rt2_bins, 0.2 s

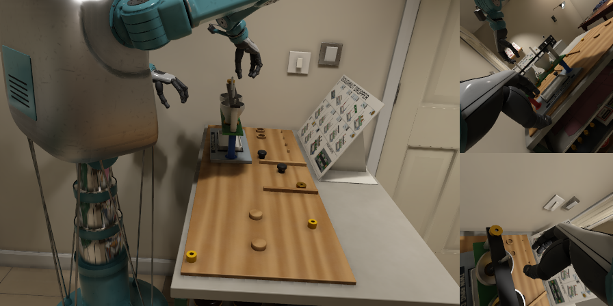R 530 -114 273, 1 0 -100, 99 -12 1, 39, tips 15 20 124, 21 74 125, 4 74 125. L 389 103 142, 20 -37 -91, -44 79 -42, 54, tips 15 -12 125, 21 -81 126, 4 -82 125. Base. Camera -442 -932 532, 68 61 -41, 69 -72 7

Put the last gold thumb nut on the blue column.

0 118 97 110 128 128 119 151 128 128 128 128 128 128 128 128 128 128 128 128 128 128 128 110 128 128 128 128 128 128 128 128 128 128 128 128
